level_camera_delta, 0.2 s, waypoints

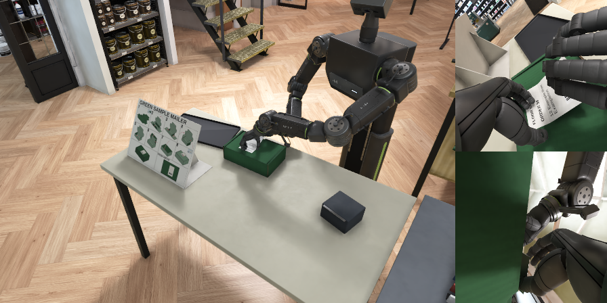R 96 907 1274, -97 25 4, -22 -76 -61, 27, tips 16 17 104, 18 56 105, 4 56 105, -10 57 102, -24 59 92. L 70 932 1202, 7 100 -3, 91 -8 -41, 44, tips 13 -11 105, 18 -68 105, 3 -67 105, -11 -68 102, -23 -70 92. Base. Camera 1023, -3 62 78, 100 5 0

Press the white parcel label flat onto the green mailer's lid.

R509504512500500500499t496502500i500499500r500500500l500500500 L501503499500500499502t500500500i500500500m499496501r500500500 B500500500
